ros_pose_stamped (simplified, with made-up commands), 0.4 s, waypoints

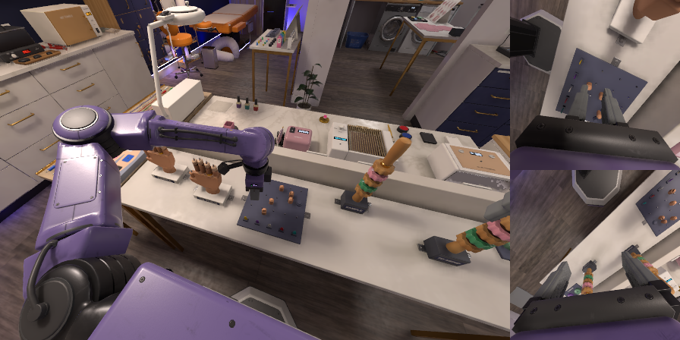R 320 -300 395, 0 0 -100, 50 87 0, 94. L 422 133 130, -1 0 -100, 96 28 0, 27. Base. Camera 123 26 619, 61 22 -76, 34 -94 0
right_pose: {position: {x: 0.3197, y: -0.2997, z: 0.3948}, orientation: {x: 0.259, y: 0.966, z: 0.000, w: 0.001}}
right_gripper: {position: 0.0940}
left_pose: {position: {x: 0.4221, y: 0.1330, z: 0.1296}, orientation: {x: -0.599, y: -0.801, z: 0.000, w: 0.003}}
left_gripper: {position: 0.0274}
base: {forward: 0.0000, left: 0.0000, turn_left: 0.000}

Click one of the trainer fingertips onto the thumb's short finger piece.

right_pose: {position: {x: 0.3197, y: -0.2994, z: 0.3948}, orientation: {x: 0.259, y: 0.966, z: 0.000, w: 0.000}}
left_pose: {position: {x: 0.4197, y: 0.0960, z: 0.0541}, orientation: {x: -0.576, y: -0.818, z: 0.003, w: 0.000}}
